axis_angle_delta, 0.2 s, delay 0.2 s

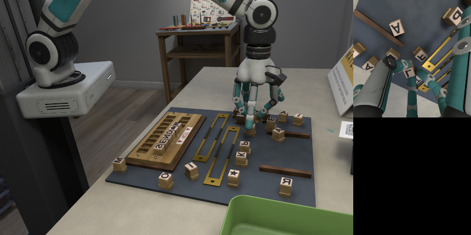R 642 -121 60, -5 -4 -100, -84 54 2, 21, tips 0 -18 147, 111 -36 131, 11 14 146, -11 16 147, -108 -36 133. Base. Camera 523 -822 408, -12 89 -45, 99 8 -10

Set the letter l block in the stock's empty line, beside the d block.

position: -4.7 -0.8 2.6; rotation: -0.01 -0.05 -1.00 25.7; gripper: 1.9; thumb: 0.0 0.1 0.0; index: -0.3 0.1 0.2; middle: 0.0 0.0 0.0; ring: 0.1 -0.2 -0.1; little: 0.0 0.0 0.0
base: 0.0 0.0 0.0
